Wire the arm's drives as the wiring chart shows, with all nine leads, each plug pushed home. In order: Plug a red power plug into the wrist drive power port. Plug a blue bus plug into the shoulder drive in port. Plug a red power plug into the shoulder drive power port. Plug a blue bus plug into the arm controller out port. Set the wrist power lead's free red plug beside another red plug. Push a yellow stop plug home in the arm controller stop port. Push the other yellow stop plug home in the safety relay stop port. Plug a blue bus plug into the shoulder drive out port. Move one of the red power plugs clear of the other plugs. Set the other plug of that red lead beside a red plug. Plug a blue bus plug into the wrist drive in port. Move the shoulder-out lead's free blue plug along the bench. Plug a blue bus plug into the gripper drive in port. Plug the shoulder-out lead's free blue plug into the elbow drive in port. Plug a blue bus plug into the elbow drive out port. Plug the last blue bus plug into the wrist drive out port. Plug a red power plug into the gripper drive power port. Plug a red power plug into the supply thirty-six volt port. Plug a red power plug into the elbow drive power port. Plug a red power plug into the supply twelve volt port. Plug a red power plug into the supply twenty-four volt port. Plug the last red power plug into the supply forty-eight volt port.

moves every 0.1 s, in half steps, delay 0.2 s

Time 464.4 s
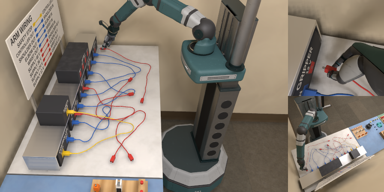C542 R432739648447577466524552582003t517535624i516560625m507545562e511630598

R482514498515480504500
R478512498515482504500
R476506501508488503500
R478500500
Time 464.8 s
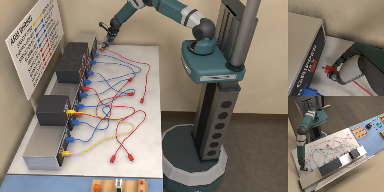C542 R430741648447578467514547587003t517534624i516560625m507545562e510631598

R486500500
hold
hold
hold
